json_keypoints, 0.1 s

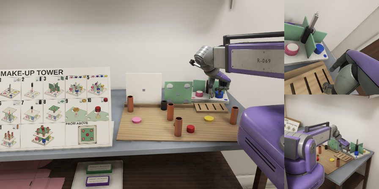R 616 35 88, 1 0 -100, 38 -93 1, 15, tips 15 24 122, 15 71 123, 6 37 87, -8 31 78, -18 32 70. Base. Camera -376 524 538, 91 -13 -39, -14 -99 -1
{"arm": {"points": [614.7, 35.6, 207.7, 609.6, 51.4, 87.5, 622.7, 19.1, 87.8], "thumb": [14.7, 24.0, 121.9], "index": [15.4, 71.1, 122.5], "middle": [6.4, 36.6, 86.7], "ring": [-8.3, 31.2, 78.4], "little": [-17.9, 31.9, 70.3]}, "base": [0.0, 0.0, 0.000]}

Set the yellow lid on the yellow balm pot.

{"arm": {"points": [559.1, 74.0, 200.0, 554.2, 96.4, 79.9, 564.7, 51.0, 80.1], "thumb": [14.8, 16.0, 121.8], "index": [15.3, 79.1, 122.5], "ring": [-8.3, 31.2, 78.2], "little": [-17.6, 32.8, 70.9]}}
